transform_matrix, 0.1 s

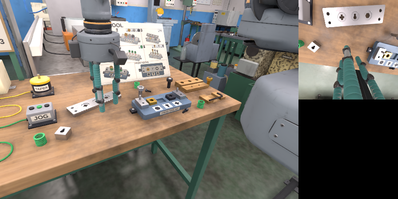R 470 299 79, 2 -1 -100, 84 -54 2, 48. Camera 49 396 335, 74 -45 -50, -48 -87 7
matrix: 0.536 0.844 0.018 0.470 0.844 -0.536 -0.013 0.299 -0.001 0.022 -1.000 0.079; gripper: 0.048

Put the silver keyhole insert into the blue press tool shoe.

matrix: 0.543 0.839 0.015 0.464 0.839 -0.543 -0.001 0.360 0.007 0.013 -1.000 0.069
